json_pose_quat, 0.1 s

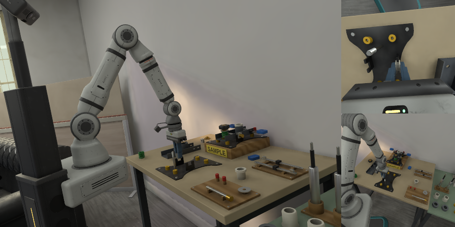R 396 -198 54, 0 0 -100, 39 92 0, 12. Base. Camera -552 -961 417, 77 63 -13, 61 -78 -14
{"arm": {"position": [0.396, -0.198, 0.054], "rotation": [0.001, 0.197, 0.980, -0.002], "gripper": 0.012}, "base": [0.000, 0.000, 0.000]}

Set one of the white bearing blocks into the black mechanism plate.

{"arm": {"position": [0.396, -0.198, 0.053], "rotation": [0.001, 0.197, 0.980, 0.000], "gripper": 0.000}}
